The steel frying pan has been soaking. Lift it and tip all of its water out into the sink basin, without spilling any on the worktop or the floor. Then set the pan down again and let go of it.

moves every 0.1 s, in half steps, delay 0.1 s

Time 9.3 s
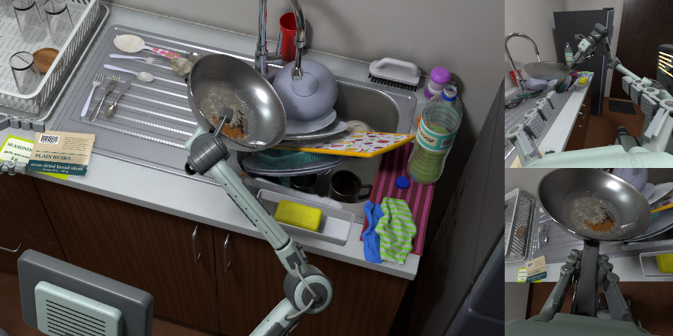C556 R482834491494575566574547453020e532844406 L394816476599508488490478403116e310888453

R521470502508502513500
R522470500508500513500
R523470501507500514500
R523472501506502516500
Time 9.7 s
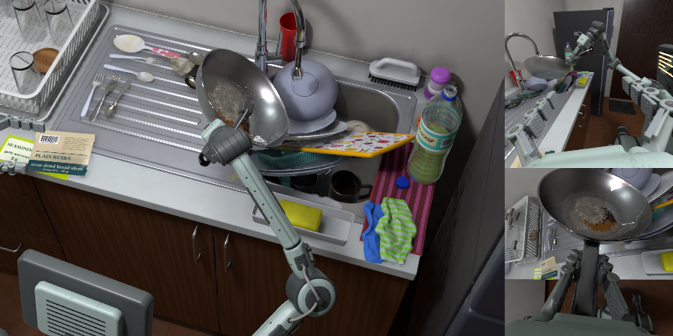C556 R487829491484574565567557452020e533845405 L394816476599508488490478403116e310888453

R526470500506502516500
R531466501506502516500
R534464503507502519500
R537462503507502522500
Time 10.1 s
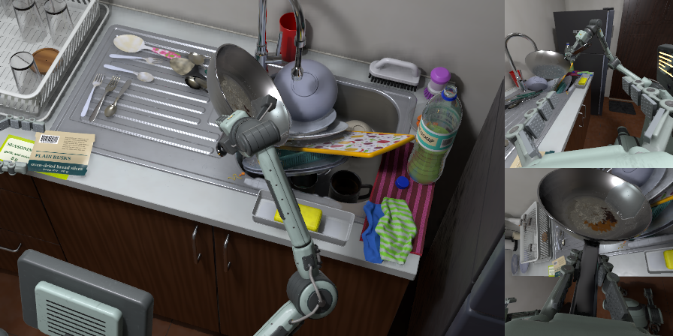C556 R494822492471572564555567450020e533845405 L394816476599508488490478403116e310888453

R546462504506502523500
R550460504505502525500
R554462505505502529500
R554466505505502529500
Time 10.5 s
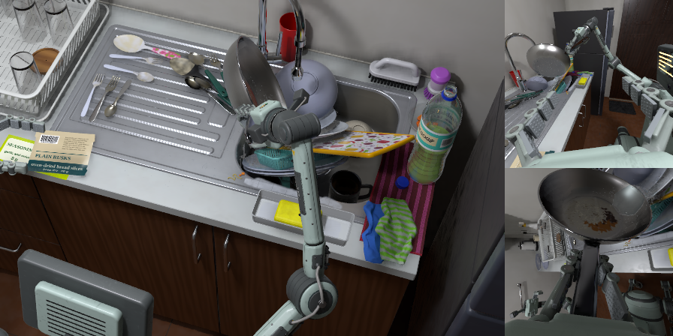C556 R505815493456565562539576448020e533844404 L394816476599508488490478403116e310888453

R553472506505502525500
R544478505505502522500
R529484503506502516500
R521488502506502509500
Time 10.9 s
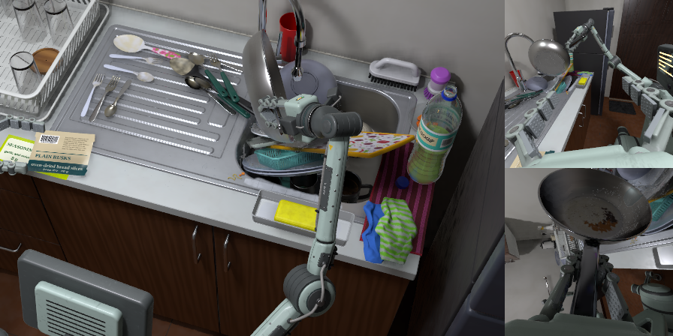C556 R514811494445557561525581447020e532842405 L394816476599508488490478403116e310888453

R509492501507500504500
hold
R500494500
hold
